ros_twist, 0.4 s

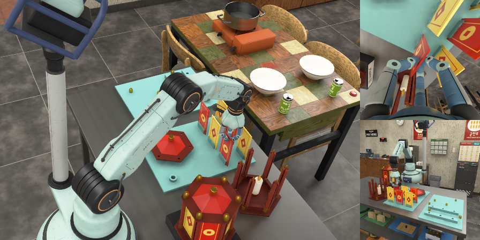R 600 139 972, 1 -1 -100, 100 -9 1, 0, tips 0 -10 146, 6 4 146, -6 4 146. Base. Camera -242 -743 2186, 40 60 -69, 87 -49 8

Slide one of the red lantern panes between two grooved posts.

twist: {linear: {x: 0.006, y: -0.007, z: 0.155}, angular: {x: 0.00, y: 0.00, z: 0.04}}
gripper: {position: 0.006}
thumb: {thumb_x: 0.000, thumb_y: 0.003, thumb_z: -0.003}
index: {index_x: -0.003, index_y: -0.004, index_z: -0.004}
middle: {middle_x: 0.004, middle_y: -0.001, middle_z: -0.001}
cmd_vel: {linear: {x: 0.000, y: 0.000}, angular: {z: 0.000}}
